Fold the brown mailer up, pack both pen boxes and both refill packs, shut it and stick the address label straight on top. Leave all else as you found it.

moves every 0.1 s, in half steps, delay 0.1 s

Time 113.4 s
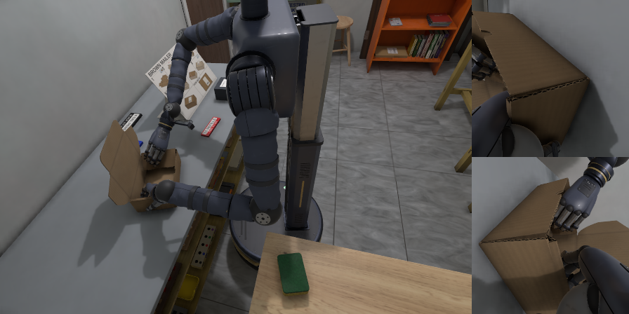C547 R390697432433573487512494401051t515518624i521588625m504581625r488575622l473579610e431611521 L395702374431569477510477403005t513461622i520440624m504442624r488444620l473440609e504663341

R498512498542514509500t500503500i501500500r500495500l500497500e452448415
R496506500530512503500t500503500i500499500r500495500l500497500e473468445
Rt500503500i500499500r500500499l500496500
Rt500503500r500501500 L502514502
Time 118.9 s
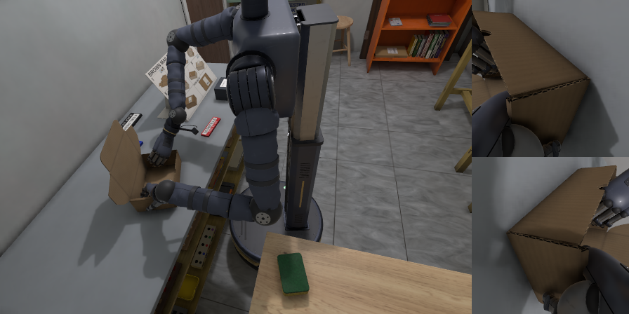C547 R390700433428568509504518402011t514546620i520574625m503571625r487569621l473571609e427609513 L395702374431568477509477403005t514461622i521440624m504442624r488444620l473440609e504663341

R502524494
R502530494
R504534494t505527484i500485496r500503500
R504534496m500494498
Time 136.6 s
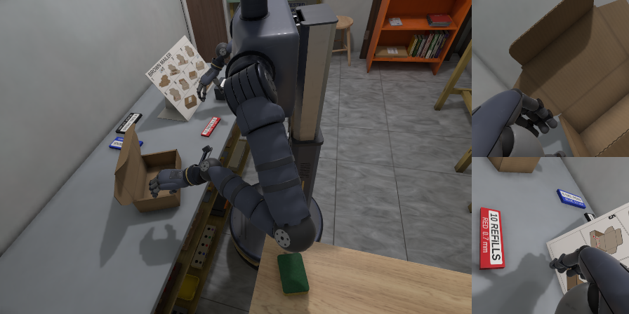C547 R448686526500600500413500451096t515491624i521601626m504603625r487604622l472602603e545624545 L419677375450587502587550496031t515476625i521430625m505429625r487429621l472428609e518640313

hold
hold
R502500498 L502498500
L502498500
hold
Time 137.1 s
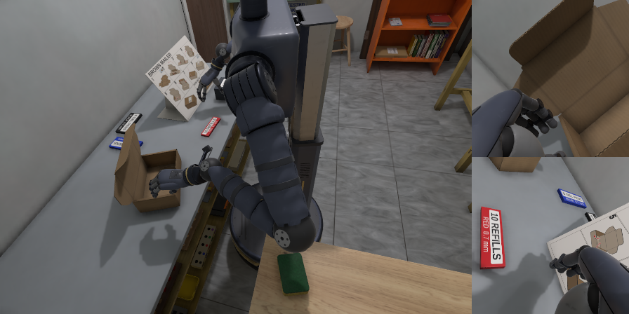C547 R448686525500600500413500451096t515491624i521601626m504603625r487604622l472602603e545624545 L419677375450587502587550496031t515476625i521430625m505429625r487429621l472428609e518640312

hold
R500498500
R500490500e500492500 L500492500e502490500
R500476500e500476500 L500476500e502476500
R500462500e500462502 L500460500e500462498
R502452500e500456502 L500450500e498456496
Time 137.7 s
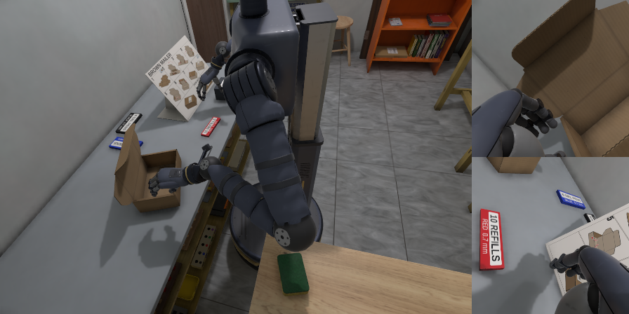C547 R448683526500600500413500451096t515491624i521601626m504603625r487604622l472602603e546622545 L419674375450587502587550496031t515476625i521430625m505429625r487429621l472428609e519637312

R502448500e500456502 L500448500e498454496
R500454500e500458500 L500454500e500456498
R500466500e498460500 L500466500e504460502
R500482500e498472500 L500482500e506472504
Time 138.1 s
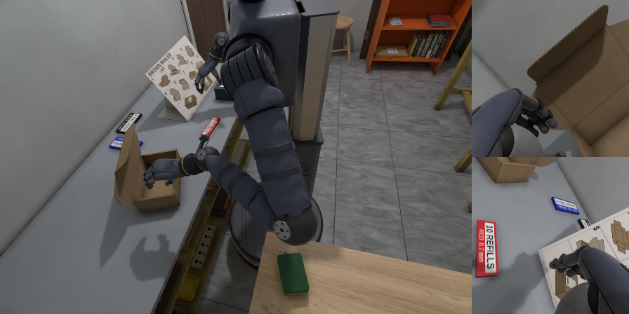C547 R448673525500600500413500451096t515491624i521601626m504603625r487604622l472602603e546612545 L419663375450587502587550496031t515476625i521430625m505429625r487429621l472428609e518628312

Re498490500 Le504488502
hold
L500500500
hold
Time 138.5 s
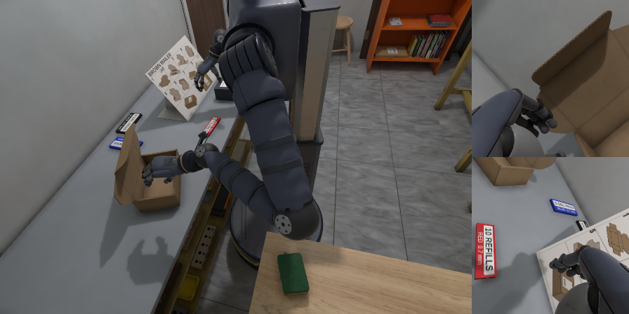C547 R448671526500600500413500451096t515491624i521601626m504603625r487604622l472602603e545609545 L419661375450587502587550496031t515476625i521430625m505429625r487429621l472428609e519624312

hold
R500500500 B500500504
B500500513
B500500526
L500500498 B500500538
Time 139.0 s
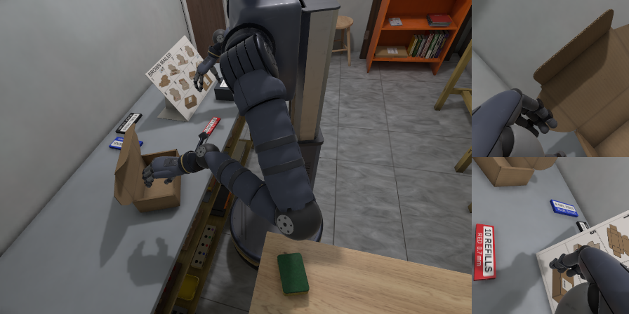C547 R446671524500600500414500449096t515491624i521601626m504603625r487604622l472602603e541609546 L420661372450587501587550498031t515476625i521430625m505429625r487429621l472428609e523624313

R498498498 B500500548
B500500557
B500500565
R500500498 L502500498 B500500571
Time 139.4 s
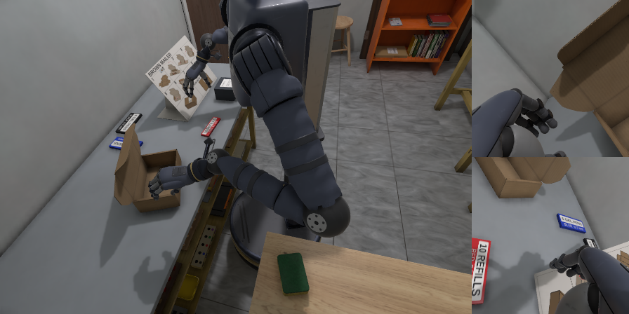C547 R434671513500600500421500438096t515491624i521601626m504603625r487604622l472602603e527609548 L429661360450587495586550509031t515476625i521430625m505429625r487429621l472428609e537624314

B500500575
B500500577
B500500577
B500500575
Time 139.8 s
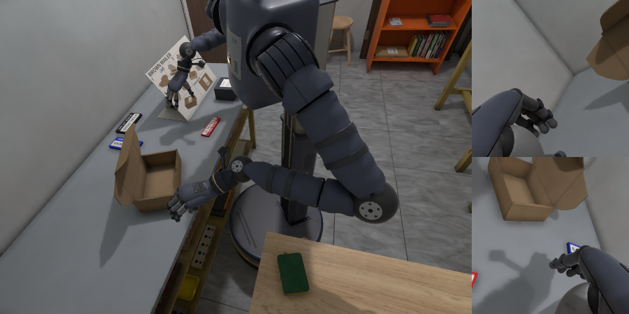C547 R417671492500600500437500422096t515491624i521601626m504603625r487604622l472602603e500609547 L447661341453587484582550528031t515476625i521430625m505429625r487429621l472428609e562624321

B500500572
B500500567
B500500559
B500500550
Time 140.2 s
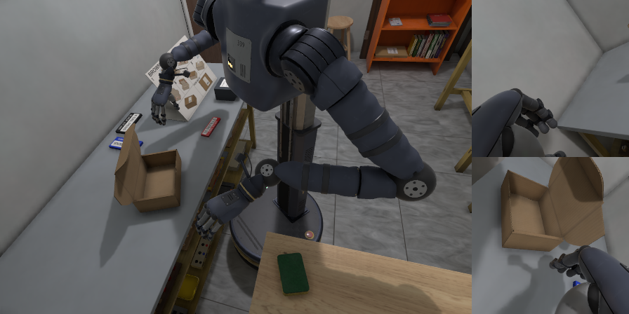C547 R406671469500600500456500410096t515491624i521601626m504603625r487604622l472602603e475609540 L467661328457587474574550545031t515476625i521430625m505429625r487429621l472428609e585624333

R500500502 L498500502 B500500540
B500500529
B500500517
R500500502 L498498500
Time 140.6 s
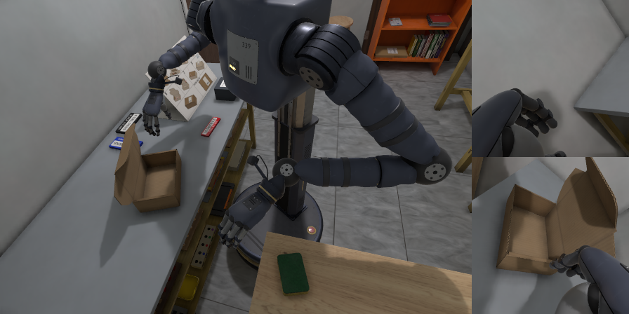C547 R402671454500600500467500406096t515491624i521601626m504603625r487604622l472602603e462609534 L481661322461587469568550554031t515476625i521430625m505429625r487429621l472428609e596624342

hold
hold
hold
hold
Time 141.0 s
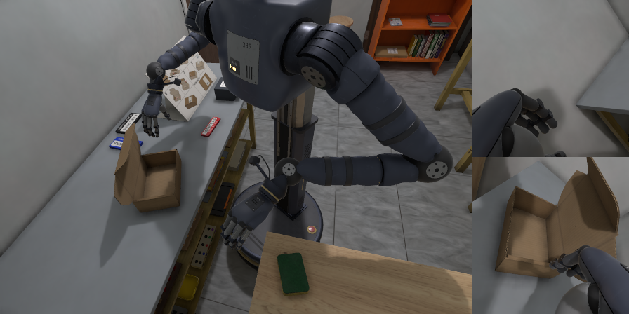C547 R402671453500600500468500405096t515491624i521601626m504603625r487604622l472602603e461609533 L481661322462587468567550555031t515476625i521430625m505429625r487429621l472428609e597624343

R463516529e502524488
R427530557e488528484
R411536562
R409536554
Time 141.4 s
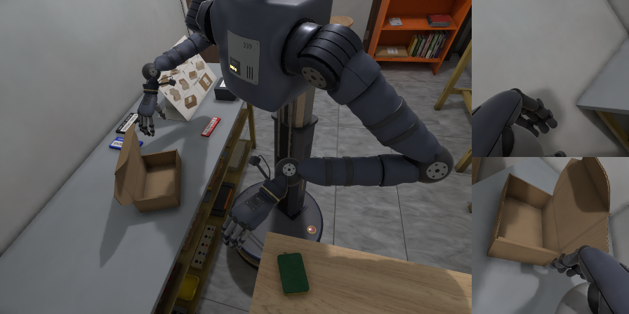C547 R392675461500600500468500405096t515491624i521601626m504603625r487604622l473602603e460612532 L482661322461587468567550555031t515476625i521430625m505429625r487429621l472428609e597624343

R407536540
R408534524
R408532510
R410530500
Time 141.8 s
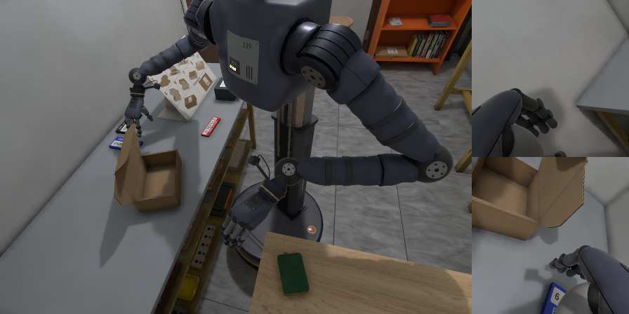C547 R369684469501600500468500405096t515491624i521601626m504603625r487604622l473602603e442616525 L481661322461587468567550555031t515476625i521430625m505429625r487429621l472428609e597624343

R410528496
R412528494
R412530494
R418528494500502502500
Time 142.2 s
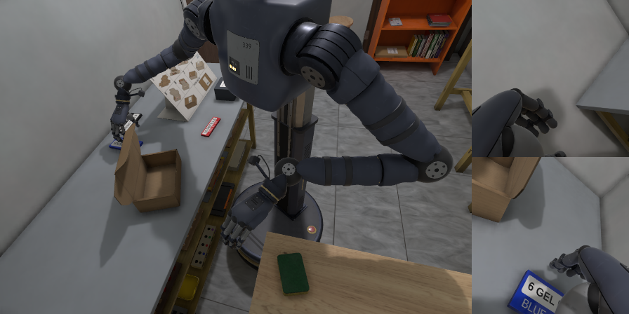C547 R350690468501600500468500405096t515491624i521601626m504603625r487604622l473602603e426620512 L481661322462587468567550555031t515476625i521430625m505429625r487429621l472428609e597624343

R448516497
hold
R500500500
hold
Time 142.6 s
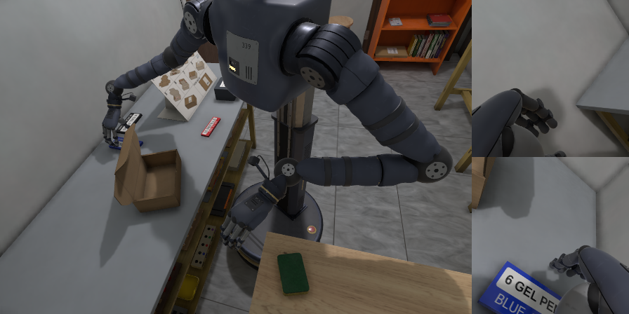C547 R343692467500600500468500405096t515491624i521601626m504603625r487604622l473602603e421622506 L481661322462587468567550555031t515476625i521430625m505429625r487429621l472428609e597624343

R500504498t500506501i500499500m500496500r500496500l500499501
R502528498t500507501m500495500r500495500
R504550498m500495500r500495500
R504552498t500504500m500495500r500495500l500496502
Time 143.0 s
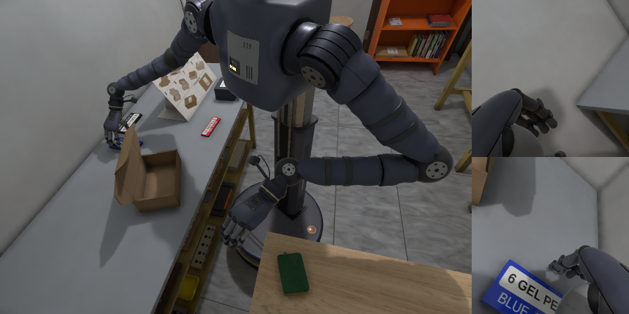C547 R343698467500600500468500405085t515497625i521596627m504599625r487600621l473601604e421624503 L481661322462587468567550555031t515476625i521430625m505429625r487429621l472428609e597624343

R500540500m500495500r500495500l500496502
R500522500t500503499m500495500r500495500l500496502
R500510500t499503500i500508498m500495500r500495500l500495502
Rt499504500m500495500r500495500
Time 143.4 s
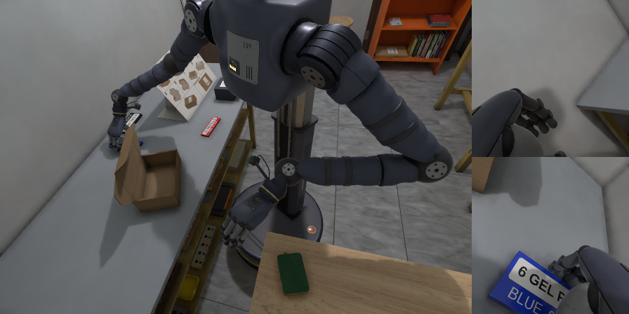C547 R343704467500600500468500405079t515501624i521597627m504593625r488593621l473595607e420626499 L481661322462587468567550555031t515476625i521430625m505429625r487429621l472428609e597624343

R500502500t500505500m500495500r500495500l500497501
Rm500495500r500495500l500494501
Rt500504500m500495500r500495500l500491501
Rt500501500m499500500r500502500l500496501
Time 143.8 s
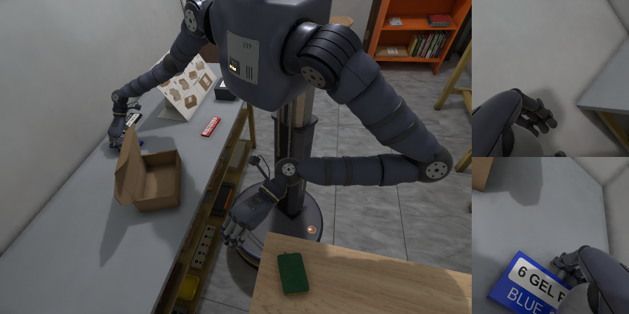C547 R343704467500600500468500405076t515505624i521603625m504588625r488587621l473587609e420626499 L481661322462587468567550555031t515476625i521430625m505429625r487429621l472428609e597624343

Rt500509500i500496501m500499500r500504500l499506499
Rt501519499i500491502m500496499
R500500500t501524498i500489503m501493499r500501500
Rt500519498i500492502m501490499r500497500
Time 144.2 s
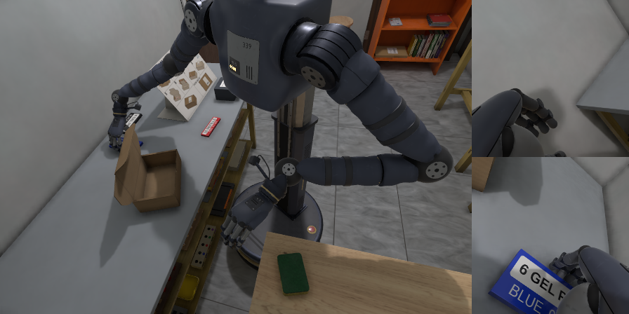C547 R343704467500600500468500405068t516511625i521597627m504591625r487591621l472592608e420626499 L481661322462587468567550555031t515476625i521430625m505429625r487429621l472428609e597624343

Rt499519498i500492501m501484499r500495500l500497501
Rm501483498
Rt499519497i500494500r500495500
R500494500t499520497i500497500m501485498
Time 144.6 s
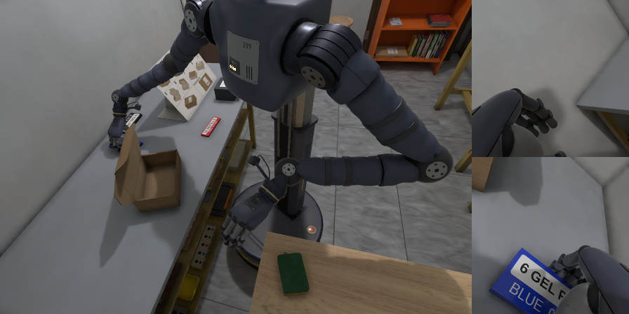C547 R343704467500600500468500405064t516511625i521591628m504590625r487590621l472590609e420626499 L481661322462587468567550555031t515476625i521430625m505429625r487429621l472428609e597624343

R502464500
R510434502500504500500
R540436505500514500500e555486569
R572454507500524500500e585492578
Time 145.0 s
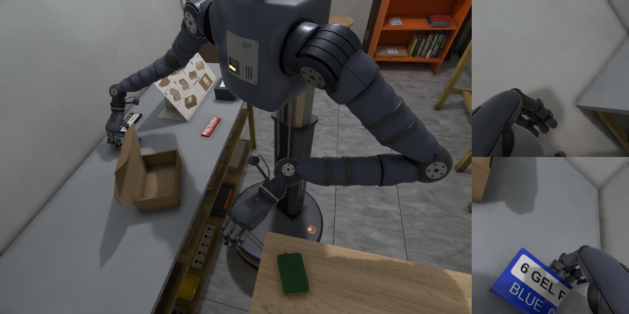C547 R345695467500600500465500406064t516511625i521592627m504590625r487590621l472590609e422624505 L481661322462587468567550555031t515476625i521430625m505429625r487429621l472428609e597624343

R594466510500532500500t498520497r501496500e603488580
R604468508500536498500e609482572
R608470508500538498500
R606472508498538500500
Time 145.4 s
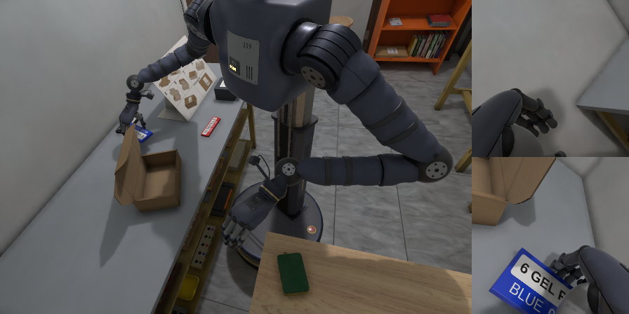C547 R369687470500600501440501420064t516511625i521591627m504589625r488590621l472590609e450620524 L481661322462587468567550555031t515476625i521430625m505429625r487429621l472428609e597624343

R606472506498538500500
R606472500500540498500t497521497e632514495
R597474474500540498500e623538464
R581478444500540500500e603558434
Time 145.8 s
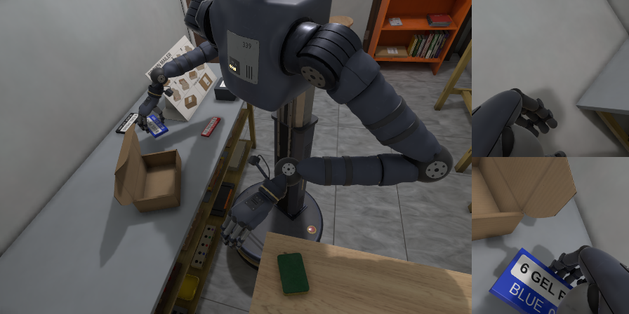C547 R391681469500600500419500441064t516511624i521591627m504590625r488590621l472589609e478623524 L481661322462587468567550555031t515476625i521430625m505429625r487429621l472428609e597624343

R554484415500536500500e566574413
R526488396500532498500e520576408
R512494388500528498500e496574402
R508494388500526498500e478562412
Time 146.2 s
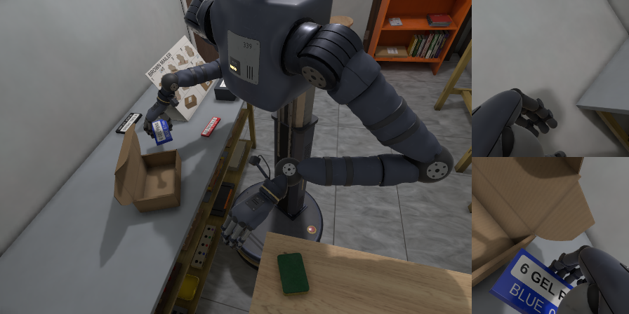C547 R399678451500600500408500461064t515511624i521591627m504590625r488590621l472589609e487635509 L482661322462587468567550555031t515476625i521430625m505429625r487429621l472428609e597624343

R508492388500524500500e457548431
R510492390500524500500e441540441
R508496394500522500500e431534443
R506500396500518500500e431530437
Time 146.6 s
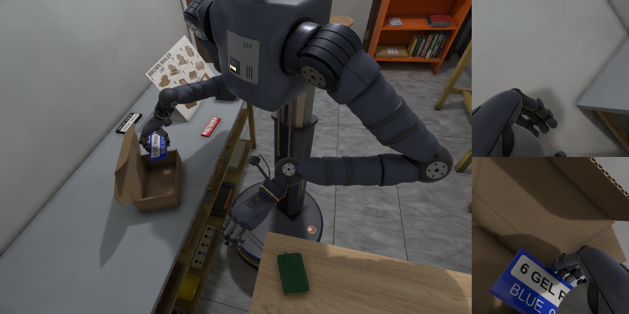C547 R401677427500600500402500479064t515511624i521591627m504590625r488590621l472589609e479647493 L481661322462587468567550555031t515476625i521430625m505429625r487429621l472428609e597624343

R504506402500512500500e431522441
R504512408e445516441
R501530428e457508459
R501552450e468502479
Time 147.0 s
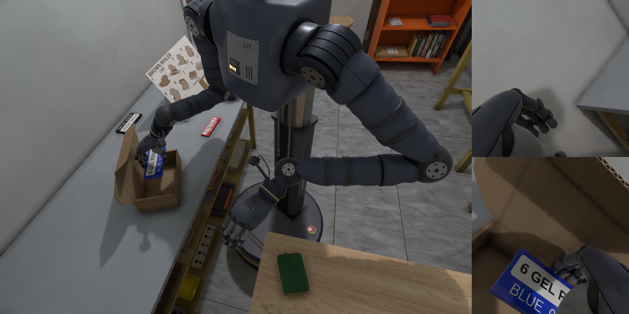C547 R402680405500600500401500486064t515511624i521591627m504590625r488590621l472589609e463652478 L481661322462587468567550555031t515476625i521430625m505429625r487429621l472428609e597624343

R499566472e488500494
R496572488e504500498
R498570496e508500502
R500562500e506500502
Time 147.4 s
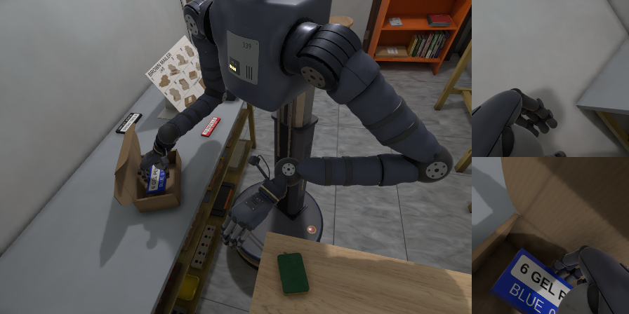C547 R401695400500600500401500486064t515511624i521591627m504590625r488590621l472589609e462652477 L481661322462587468567550555031t515476625i521430625m505429625r487429621l472428609e597624343

R500548500e504500500
R500534500
R500520500
hold
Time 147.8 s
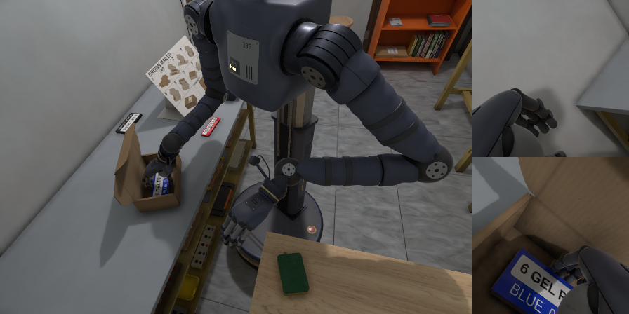C547 R401704400500600500401500486064t515511624i521591627m504590625r488590621l472589609e462652477 L481661322462587468567550555031t515476625i521430625m505429625r487429621l472428609e597624343

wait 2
Rt498517498i500498500m501488499r500496500
R500492502t499507500i500499500m500495500r500498500
R502454502t500499500i500501500m500501500r500501500
R504414504t500498500i500502500m500502500r500502500l500501500
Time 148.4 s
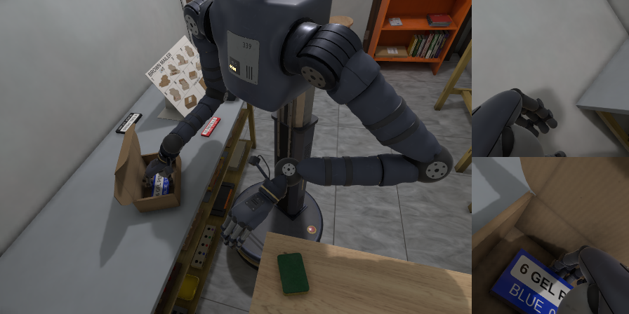C547 R401703400500600500401500486065t515510625i521591627m504590625r488590621l472589609e463652477 L481661322462587468567550555031t515476625i521430625m505429625r487429621l472428609e597624343

R506398510t500498500i500503500m500503500r500503500l500502499
R506402522t500497500i500504500m500504500r500504500l500504498e488496510
R503430554502502500500t500485500i500507499m500510500r500510500l500508496e493488542
R498460590t500483499i500508498m500510500r500510500l500509496e505478576
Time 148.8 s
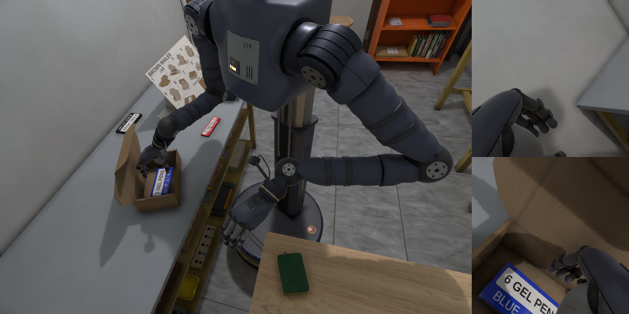C547 R402683403500600500401500486072t515507625i521595627m504593625r488593621l473590609e461652478 L481661322461587468567550555031t515476625i521430625m505429625r487429621l472428609e597624343

R496482608502504498500t500488499i500507498
R492492612504506498500m500502500l499507497
R490498610506508500500i500503499
R488500608506510500500i501500500l499506497
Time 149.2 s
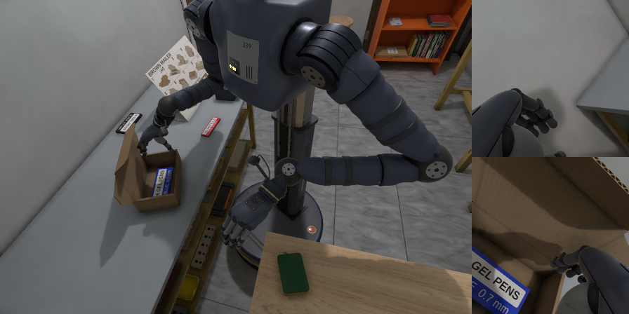C547 R401677428500600502401501490096t515491624i521604625m504603625r488603621l473598606e466644501 L481661322461587468567550555031t515476625i521430625m505429625r487429621l472428609e597624343

R488502608506512500500i500498501e523450574
R486502610508510500500
R480502610508510500500
R472504605508512500500
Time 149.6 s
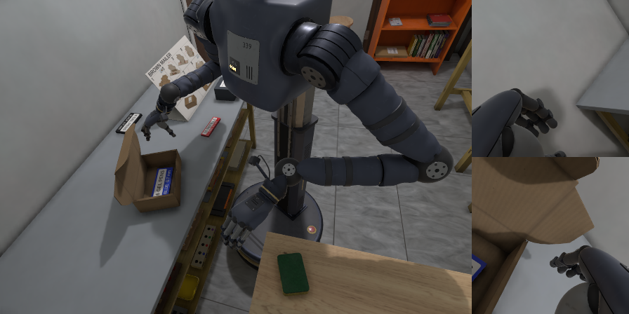C547 R398678452501600507400501498096t515491624i521602626m504603625r488603621l472601604e471632516 L481661322461587468567550555031t515476625i521430625m505429625r487429621l472428609e597624343

R454510597508514500500
R436514587508514498500e478478522
R421516573508512498500e454490509
R409518560510512500500e442502497
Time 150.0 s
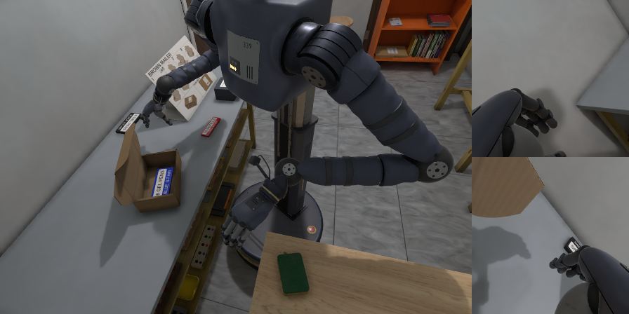C547 R387680472503599512400502508096t515491624i521601626m504603625r488603621l472601604e467627521 L482661322461587468567550555031t515476625i521430625m505429625r487429621l472428609e597624343

R405520554510514500500e436508489
R405518552508514500500e434506485
R405518552508514502500e434504483
R405520554508514502500
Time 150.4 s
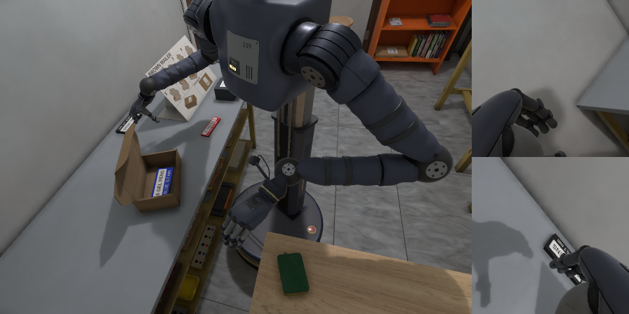C547 R366684485505598518402502518096t515491624i521601626m504603625r488603621l472601604e453628518 L481661322462587468567550555031t515476625i521430625m505429625r487429621l472428609e597624343

R407520552508512500500
R409520550508510500500
R417518546506508502500
R429518541
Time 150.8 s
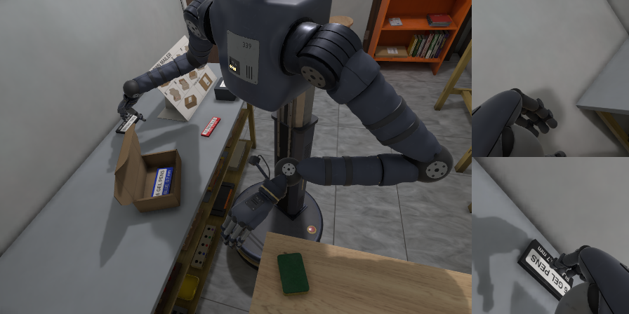C547 R349688495507597522403501526096t515491624i521601626m504603625r488603621l472601604e441628514 L481661322462587468567550555031t515476625i521430625m505429625r487429621l472428609e597624343

R435516537
R443516531
R466510517
hold
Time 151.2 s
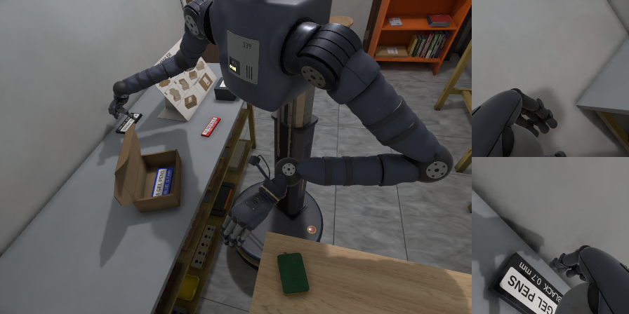C547 R334692504507597523404500528096t515491624i521601626m504603625r488603621l472601604e430627508 L481661322461587468567550555031t515476625i521430625m505429625r487429621l472428609e597624343

R500500500
hold
R500506500t500505501i500499500m500496500r500495500l500496502
R496528498t500506501i500498500m500495500
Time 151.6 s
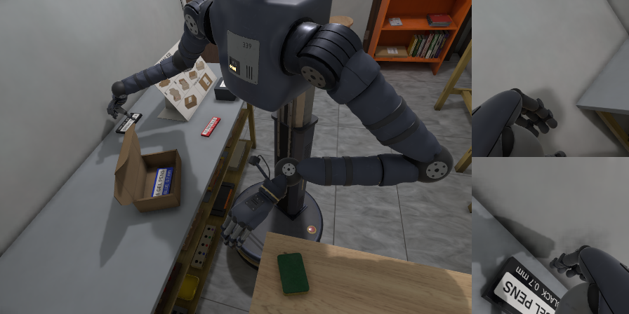C547 R333692504506597523404500527096t515491624i521601626m504603625r488603621l472601604e429627507 L481661322462587468567550555031t515476625i521430625m505429625r487429621l472428609e597624343

R492550498t500505500i500499499m500495500r500495500l500496502
R492552498t500503500m500495500r500495500l500496502
R496540498t499503499i500504498m500495500r500494500l500496502
R500524498500500500500t500504500m500495500r500494500l500496502
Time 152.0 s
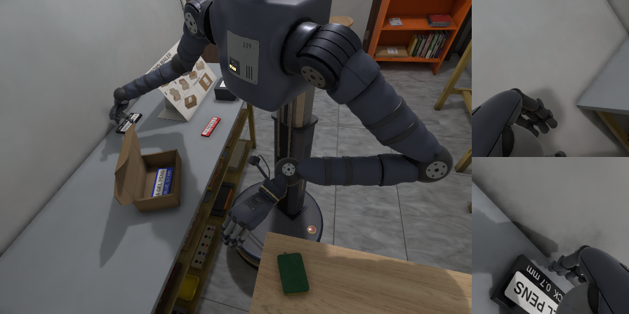C547 R331701504507597523404500527083t515498625i521595627m504597625r488597621l472595607e427630502 L481661322462587468567550555031t515476625i521430625m505429625r487429621l472428609e597624343

R500510500t500504500i500509498m500495500r500494500l500495502
R500502502t500505500m500495500r500495500l500495501
R500502500m500495500r500495500l500495501
R500502500t500504500m500495500r500495500l500496500
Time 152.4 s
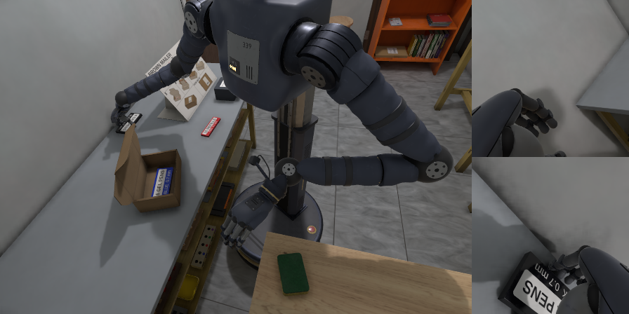C547 R331704504507597523404500527078t515502625i521600626m504590625r488589621l473589609e427631500 L481661322462587468567550555031t515476625i521430625m505429625r487429621l472428609e597624343

Rt500504500m500495500r500495500l500496500
Rt500501500m500501500r500495500l500496500
Rt500508500i500498501m500498500r500506500l500508499
Rt500517499i500493502m500496499r500508500
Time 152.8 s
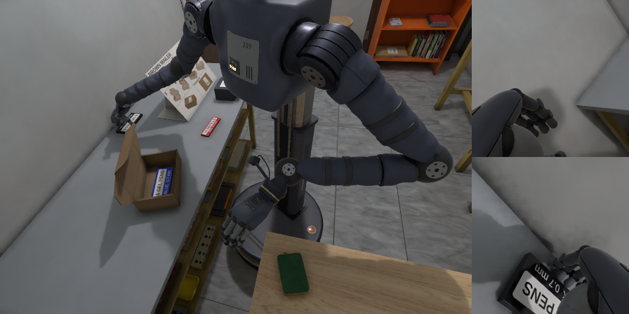C547 R331704504506597523404500527075t515505624i521602625m504588625r488583621l473583610e427631500 L481661322462587468567550555031t515476625i521430625m505429625r487429621l472428609e597624343

Rt501524498i500489502m500492499r500507500
Rt501520498
Rt500519498i500492501m501484498r500497500l500498500
R502502500m501481498
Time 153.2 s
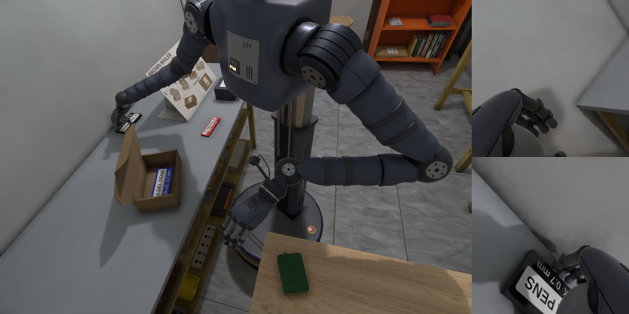C547 R331704504506597523404500527065t516513624i520594627m503592625r488591621l473591609e427631500 L481661322462587468567550555031t515476625i521430625m505429625r487429621l472428609e597624343

Rr500497500
R502496500t499519497r500498500
R502466498
R506436496e511478540
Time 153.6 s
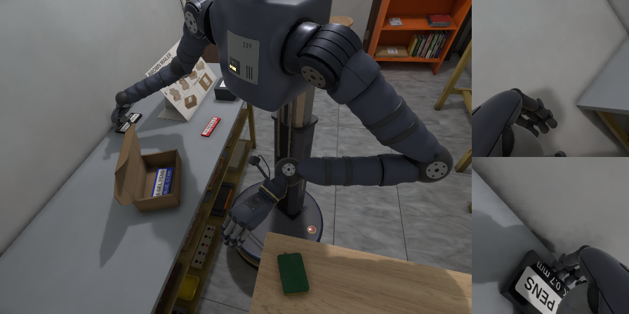C547 R332703504507597523404500527064t516512625i521592627m504590625r488588621l474586610e427630502 L481661322462587468567550555031t515476625i521430625m505429625r487429621l472428609e597624343

R536436483500496500500
R571454467500492500500
R591468458500490500500t498521497i500497500m501484498l499503499
R595476454500490498500
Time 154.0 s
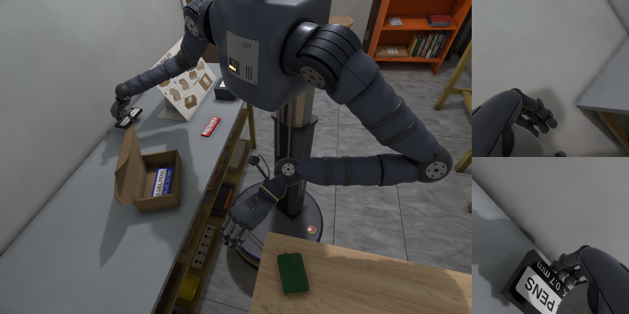C547 R339692500505597523403499524064t516511624i521592628m504590626r488587621l474586610e434628511 L481661322462587468567550555031t515476625i521430625m505429625r487429621l472428609e597624343

R595480454500490498500
R595482454500490498500
R597480454500490498500
R597480454500490500500e562494521
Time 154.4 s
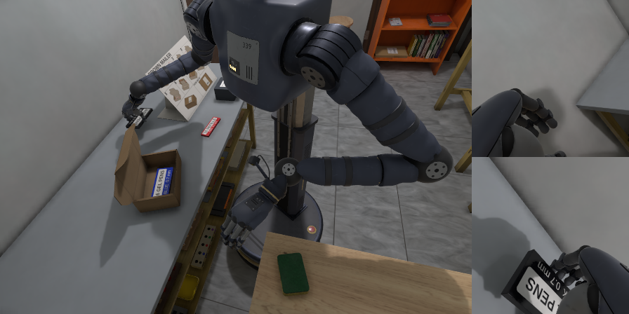C547 R362687489503597524401500516064t515512624i521592627m504590626r488587621l474585610e453628519 L481661322462587468567550555031t515476625i521430625m505429625r487429621l472428609e597624343

R597480454500490500500e558490519
R597480452500490498500
R593482448500490498500
R585482440500488498500
